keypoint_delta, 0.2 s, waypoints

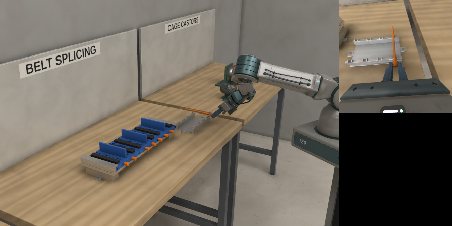R 234 756 1906, -62 70 36, 50 -1 87, 12. Base. Camera 802, 0 36 93, 100 0 0

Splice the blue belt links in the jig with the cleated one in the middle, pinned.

R487481462506500511494500491 B500500500
